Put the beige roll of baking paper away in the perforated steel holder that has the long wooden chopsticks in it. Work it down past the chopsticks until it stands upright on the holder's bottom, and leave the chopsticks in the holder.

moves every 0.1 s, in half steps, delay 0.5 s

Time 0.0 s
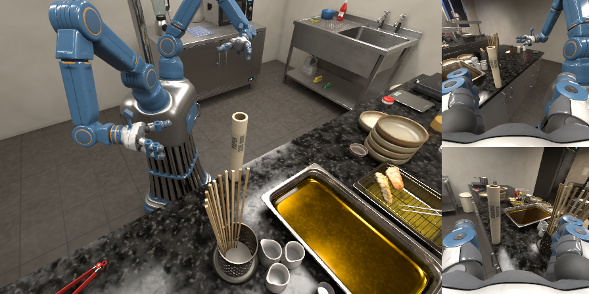C544 R460609375600507502503494400115t500428616i515570617m485570617e408538414 L522593506465508407406496534115t500572616i515429617m485429617e484537571

hold
R507496505501500504500t500505500i500494500m500494500
R518488509500498511500t500511500i500488500m500488500
R533482516500498519500t500511500
R543476522499498527500t500510499i500490499m500490499
R551474524498498531500t500510499i500491499m500491499
R557474526499498532500t500502500i500498500m500498500
R560476528499496534500t500509501i500493501m500493501
R560476528499496534500t500503500i500497500m500497500
R562480528499496534500t500506500i500495500m500495500
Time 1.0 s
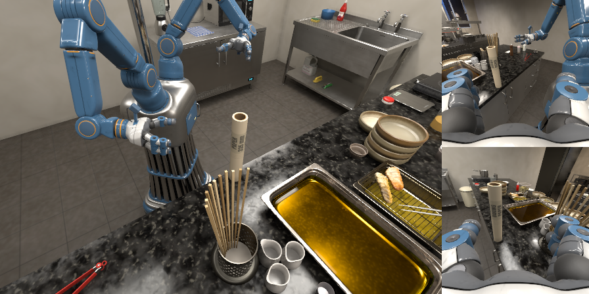C544 R465606378598518503504495400099t500438616i515560618m485560618e411534419 L522593506465508407406496534115t500572616i515429617m485429617e485537571

R565482531499496534500t500512500i500490500m500490500
R567484532500498536500t500501500i500499500m500499500
R569488533500498536500t500498500i500502500m500502500
R573492534499498532500t500494499
R575496533498498529500
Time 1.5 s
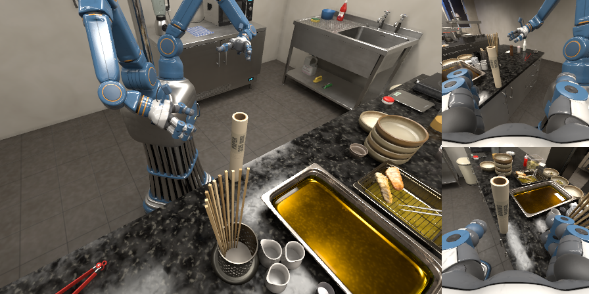C544 R482599385588547506509496400082t500447617i515552618m485552618e416525437 L522593506465508407406496534115t500572616i515429617m485429617e485537571

R564498529500498523500
R548500521500500517500
R527500514499500508500
R511498506499500502500
hold
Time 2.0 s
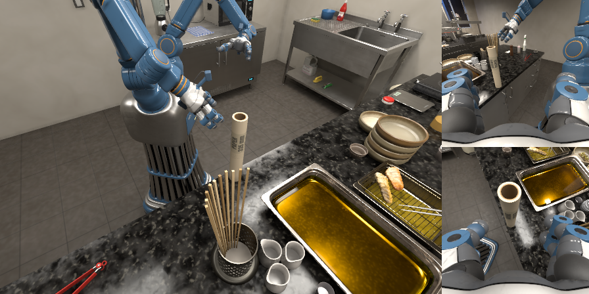C544 R499596393570571508513499401079t500449616i515550618m485550618e418523443 L522593507465508407406496534115t500572616i515429617m485429617e485537571

hold
hold
hold
R514522503t500504500i500497500m500497500
R528542506t500505500i500496500m500496500
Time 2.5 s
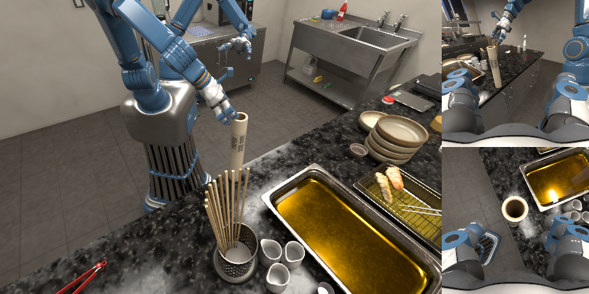C544 R511596398560579508514500401082t500447616i515552618m485552618e420525436 L522593506465508407406496534115t500572616i515429617m485429617e485537571

R534548506t500506500
R533546503t500505500i500496500m500496500
R530540506t500505500i500496500m500496500e510530448
R523530506t500505500i500496500m500496500
R512516502t500505500i500495500m500495500
Rt500505500i500495500m500495500
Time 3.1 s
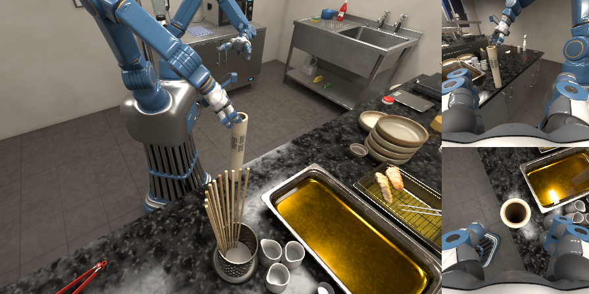C544 R515602399560579508514500401077t500450616i515549618m485549618e421527431 L522593507465508407406496534115t500572616i515429617m485429617e485537571

Rt500505500i500495500m500495500
Rt500505500i500495500m500495500
Rt500505500i500495500m500495500
Rt500505500i500495500m500495500
Rt500505500i500495500m500495500
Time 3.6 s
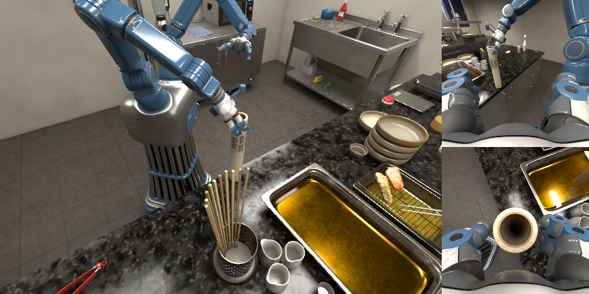C544 R521610400560579508514500401065t500456616i515544618m485544618e423533420 L522593506465508407406496534115t500572616i515429617m485429617e484537571

Rt500505500i500494500m500494500
Rt500505500i500494500m500494500
Rt500501500i500494500m500494500
Rt500503499i500497499m500497499
Rt500510496i500493497m500493497
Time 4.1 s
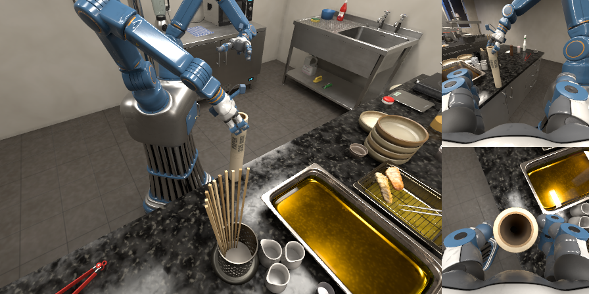C544 R521610400560579508514500401053t500463616i515538618m485538618e423533420 L522593506465508407406496534115t500572616i515429617m485429617e484537571

Rt500517494i500489496m500489496
Rt500518493i500487495m500487495
Ri500487496m500487496
Ri500486496m500486496
R498496499
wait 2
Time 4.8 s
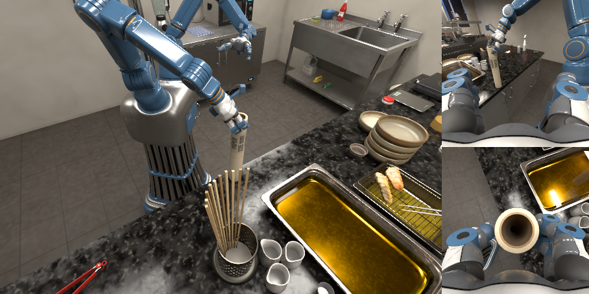C544 R521610400560579508514500401045t500466616i515533617m485533617e423533420 L522593506465508407406496534115t500572616i515429617m485429617e484537571

hold
R497494501 L497496501
R497488501e500490500 L497490501e500490500
R498478499e501480498 L498480499e503478499
R500468500e501470498 L500470500e503470499
R499460502e499462502 L500462500e500464500
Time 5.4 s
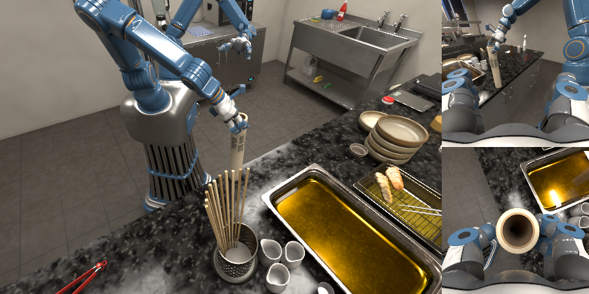C544 R521610399560579508514500401042t500468615i515533617m484533617e423533420 L522593506465508407406496534115t500572616i515429617m485429617e484537571

R497452501e498456506 L499454502e497458501
R497446501e500454506 L499448502e495456502
R498452499e499458502 L497454501e497458501
R498458499e500460500 L498460499e500460500
R500460500e500460500 L500460500e501460498
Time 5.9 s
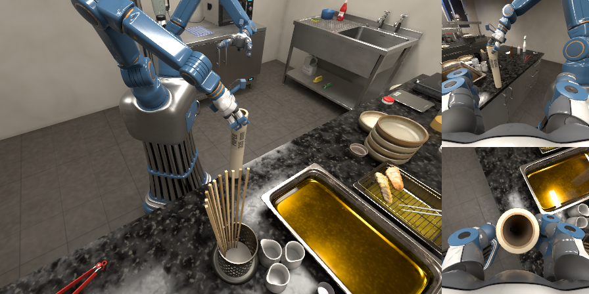C544 R521605399560579508514500401042t500468615i515533617m484533617e423529420 L522588506465508407406496534115t500572616i515429617m485429617e484533571

R499456502e499458502 L500458500e500460500
R497456501e499458502 L497458501e500460500
R497458501e500460500 L497460501e500460500
R500458500e500460500 L497460501e500460500
R500460500e500460500 L500462500e502460501
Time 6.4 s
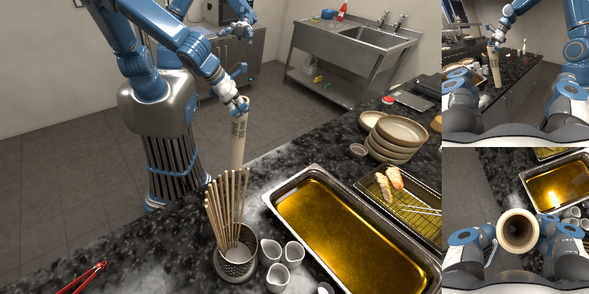C544 R521592399560579508514500401042t500468615i515533617m484533617e423517421 L522575506465508407406496534115t500572616i515429617m485429617e484521571

R500458500e500458500 L500460500e500460500
R497456501m501486495e499458502 L500458500e500460500
R497454501e499458502 L497456501e498458499
R497456501e500460500 L497458501e500458500
R498460499e501460498 L498460499e502460501
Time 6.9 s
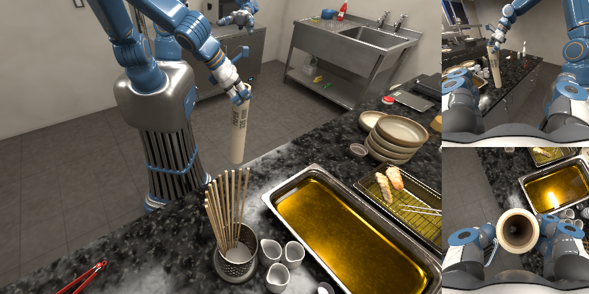C544 R521582400560579508514500401042t500468615i515533617m484533617e423506421 L521565507465508407406496534115t500572616i515429617m485429617e483510571

R500460500e502460501 L500460500e502460501
R500458500e502460501 L499460502e500460500
R497456501e500460500 L499460502e500460500
R497458501e500460500 L497460501e501460498
R497462501e501460498 L498462499e503462499
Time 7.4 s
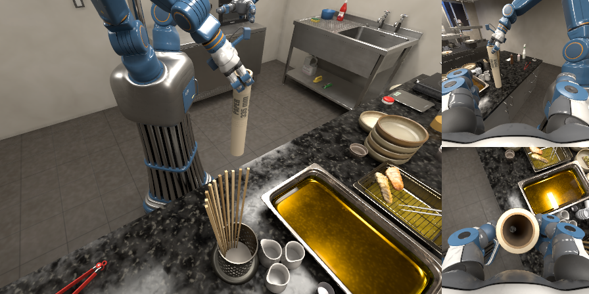C544 R521569400560579508514500401042t500468615i515533617m484533617e423495421 L522552506465508407406496534115t500572616i515429617m485429617e483498571

R500468500e502462494 L498468499e506464500
R500476500e502472494 L500478500e506472500
Re501486496 Le503486499
L499496502
hold
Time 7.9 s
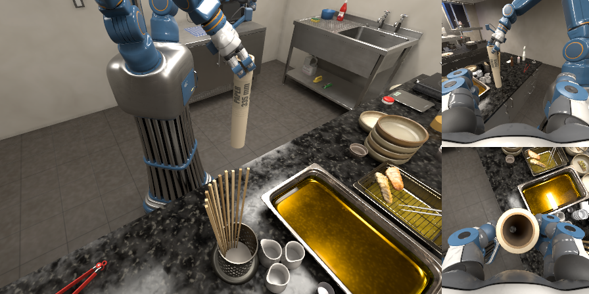C544 R521558400560579508514500401042t500468615i515533617m484533617e423483421 L522541507465508407406496534115t500572616i515429617m485429617e484487571

hold
hold
R499496497
R502496488500504500500
R504496476500512500500
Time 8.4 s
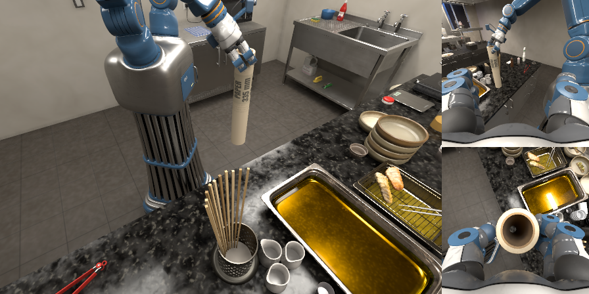C544 R521555400560579508514500401042t500468615i515533617m484533617e423478420 L522538506465508407406495534115t500572616i515429617m485429617e485481571

R509496463500518500500
R512498449500522500500
R514498435500528500500
R518498426500532500500
R520498420500534500500
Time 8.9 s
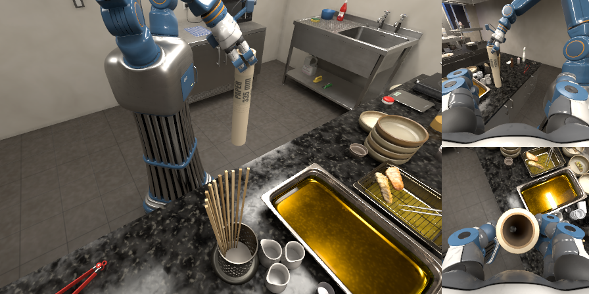C544 R522555398560579507511500401042t500468615i515533617m484533617e423478419 L522538507465508407406496534115t500572616i515429617m485429617e485481571

R519498416498534499500
R518502411498536499500
R519508409500536500500
R517512410500534500500
R514514412497532501500
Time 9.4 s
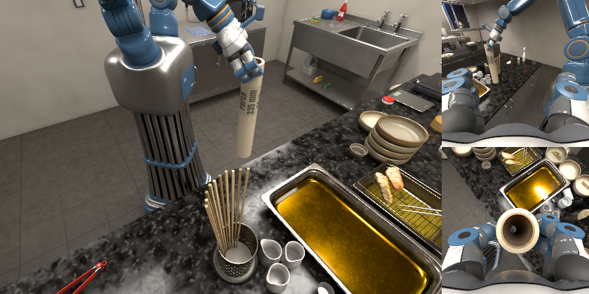C544 R525555383560580494489501401042t500468615i515533617m484533617e428481416 L522538506465508407406496534115t500572616i515429617m485429617e484481571

R512516417498528499500
R509516427498524499500
R505516432498522499500e529540476
R502514435498520499500e525540477
R497514435500518500500
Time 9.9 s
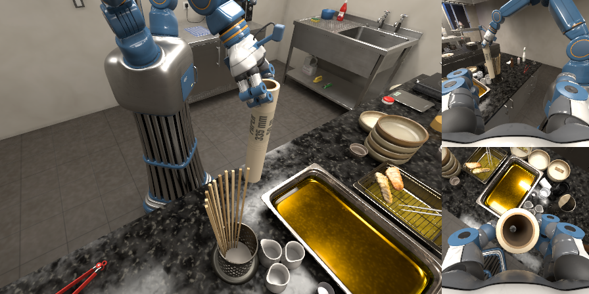C544 R531557356554580473455501411042t500468615i515533617m484533617e438488410 L522538506465508407406496534115t500572616i515429617m485429617e484481571

R496510439500514500500
R489510441498512499500
R482510443498512499500
R474508448
R466506452500504500500
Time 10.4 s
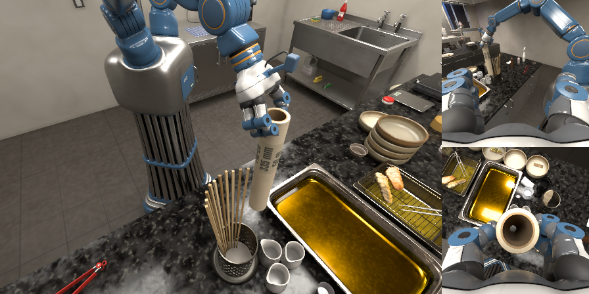C544 R533563336547580462437500422042t500468615i515533617m484533617e448498404 L522538506465508407406496534115t500572616i515429617m485429617e484481571

R461502459t500515494i500486495m502486495
R459502465
R465500473
R475498481
R488496492
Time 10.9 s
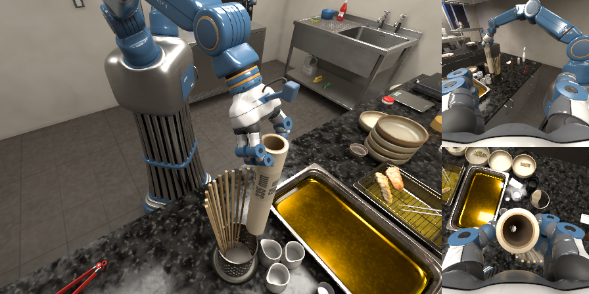C544 R529566320543580458430500429042t500468615i515533617m484533617e452509399 L522538506465508407406496534115t500572616i515429617m485429617e484481571

hold
hold
R497514497
R494530494500498500500
R494544492500494500500
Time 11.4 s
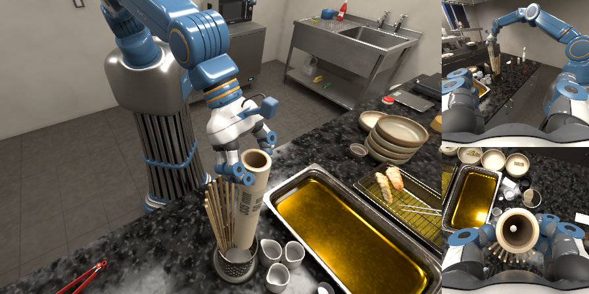C544 R521567312543580457429500429042t500468615i516533617m485533617e449513395 L522538506465508407406496534115t500572616i515429617m485429617e484481571

R496548494498492499500
R498558499498490499500
R501564503500488500500
R501566503500488500500
R500566500500488500500
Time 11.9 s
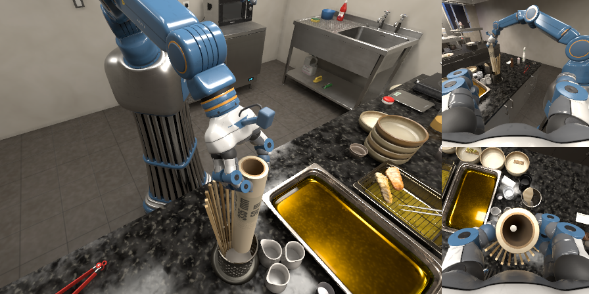C544 R520572311543580458430500428042t500468615i516533617m485533617e448515394 L522538507465508407406496534115t500572616i515429617m485429617e484481571

R499566502500492500500
R499566502
R499554502
R499542502
R499530502
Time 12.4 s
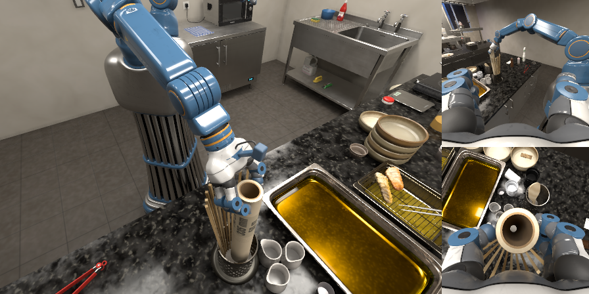C544 R520587311547580462437500422042t500468615i516533617m485533617e448524390 L522538507465508407406496534115t500572616i515429617m485429617e484481571

R499522502
R497516501
R497510501
R497504501
R499502502
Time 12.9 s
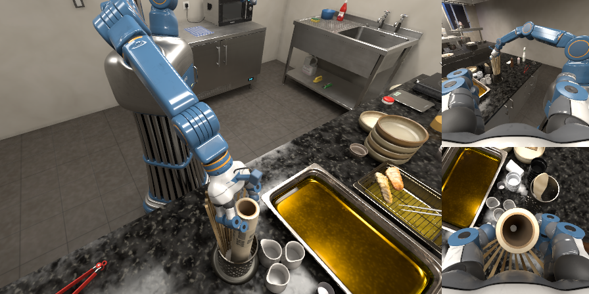C544 R520605311548580464440500420042t500468615i516533617m485533617e449534388 L522538506465508407406496534115t500572616i515429617m485429617e484481571

hold
hold
Rt500511496i499490497m500489496
R497498501t500504499i500496499m500496499
Rt500499500i500501500m500501500
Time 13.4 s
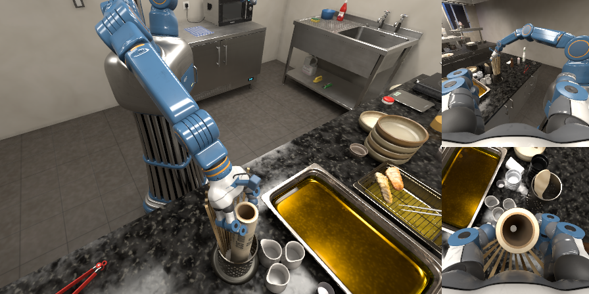C544 R520608311548580463440499420042t500468615i516533617m485533617e449537387 L522538507465508407406496534115t500572616i515429617m485429617e484481571

R498496499t500499500
R497486503t500499500i500502500m500502500
R494470506t500498500i500502500m500502500
R487448508t500495500i500505500m500506500e477454500
R480434514t500487500i499512500m500511500
R469422521499500497500t500483500i499516500m500515500
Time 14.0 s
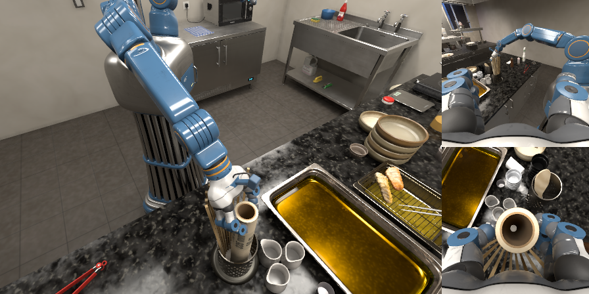C544 R520608311548580463440500420044t500467615i516533617m485533617e449537387 L522538507465508407406496534115t500572616i515429617m485429617e484481571

R460418530496500494500i499513500m500513500
R446424538490500486500
R439436546485500478500
R436446550481500474500t500498500
R439456546485500478500
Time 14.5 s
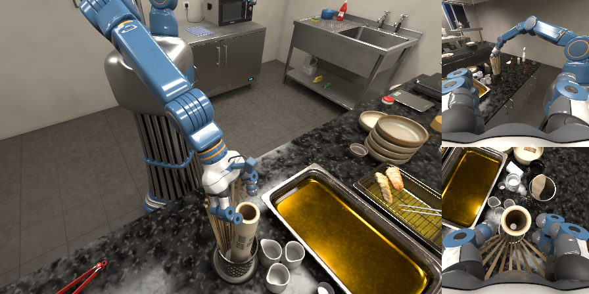C544 R517596314548579463440499420059t500459616i516541618m485540618e445527388 L522538506465508407406496534115t500572616i515429617m485429617e485481571

R451466536488500481500
R466476524490498486500
R483488511
R495496502499500497500
hold
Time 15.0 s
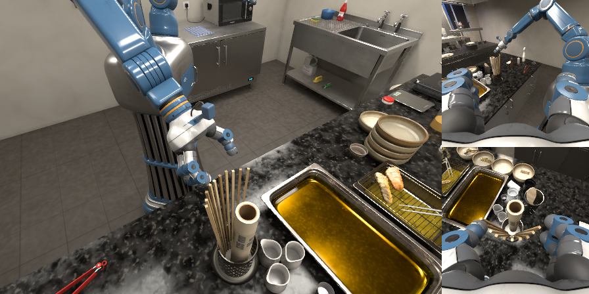C544 R501578325560565453439499421081t500448616i515551618m485551618e424502395 L522538507465508407406496535115t500572616i515429617m485429617e485481571

R500500500 L500500500
hold
hold
hold
hold
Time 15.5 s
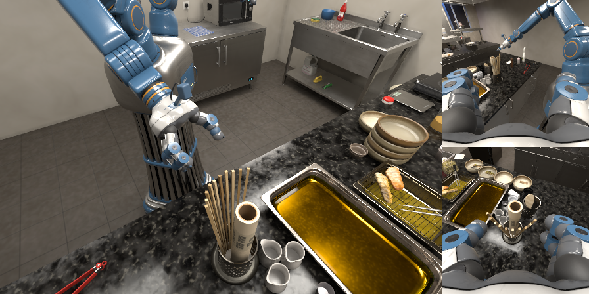C544 R495574330565557450439500421081t500447616i515551618m485551618e412498398 L522538506465508407406496534115t500572616i515429617m485429617e485481571

hold
hold
hold
hold
hold
